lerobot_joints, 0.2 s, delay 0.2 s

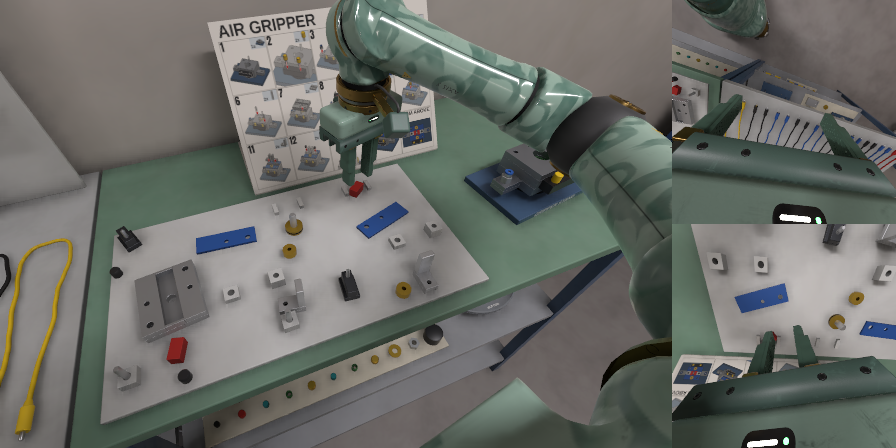R joints 79 47 -58 102 133 -140 94, 501 -264 975, 0 0 -100, -16 99 0, 27. L joints 37 146 -23 131 162 -85 32, 268 411 1123, 0 1 -100, 0 100 1, 110. Torso joints 285. Base. Head -29 49. Camera 156 -37 1318, 58 -32 -75, -48 -88 0
{"right_j1.pos": 78.6, "right_j2.pos": 47.2, "right_j3.pos": -57.7, "right_j4.pos": 102.4, "right_j5.pos": 132.8, "right_j6.pos": -139.6, "right_j7.pos": 93.9, "right_grip.pos": 25, "left_j1.pos": 37.1, "left_j2.pos": 145.9, "left_j3.pos": -23.2, "left_j4.pos": 131.0, "left_j5.pos": 162.2, "left_j6.pos": -85.5, "left_j7.pos": 32.3, "left_grip.pos": 100, "t1.pos": 285.2, "forward.pos": 0.0, "left.pos": 0.0, "turn_left.pos": 0.0, "pan.pos": -28.5, "tilt.pos": 48.7}

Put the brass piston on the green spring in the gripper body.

{"right_j1.pos": 79.9, "right_j2.pos": 32.8, "right_j3.pos": -61.0, "right_j4.pos": 95.8, "right_j5.pos": 127.5, "right_j6.pos": -138.5, "right_j7.pos": 101.6, "right_grip.pos": 25, "left_j1.pos": 37.4, "left_j2.pos": 146.1, "left_j3.pos": -23.2, "left_j4.pos": 131.0, "left_j5.pos": 162.6, "left_j6.pos": -85.7, "left_j7.pos": 32.2, "left_grip.pos": 100, "t1.pos": 283.9, "forward.pos": 0.0, "left.pos": 0.0, "turn_left.pos": 0.0, "pan.pos": -28.5, "tilt.pos": 48.7}
